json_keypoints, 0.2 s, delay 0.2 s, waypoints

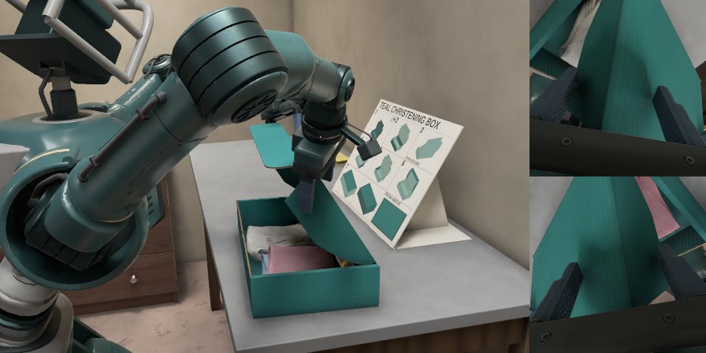R 420 -74 217, 6 43 -90, -66 -66 -35, 78. L 461 246 218, -4 -42 -90, 47 -81 35, 79. Base. Camera 148 -862 497, 22 93 -29, 97 -24 -4
{"right": {"points": [413.7, -124.9, 325.4, 452.8, -41.2, 234.3, 388.0, -106.3, 199.7]}, "left": {"points": [466.3, 296.8, 326.3, 484.7, 206.3, 235.1, 438.0, 285.6, 200.2]}, "base": [0.0, 0.0, 0.000]}

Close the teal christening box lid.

{"right": {"points": [404.4, -122.8, 312.0, 442.9, -39.6, 220.5, 378.5, -104.6, 186.4]}, "left": {"points": [456.2, 296.8, 313.3, 475.9, 207.9, 221.0, 427.8, 286.5, 187.2]}, "base": [0.0, -0.2, 0.000]}
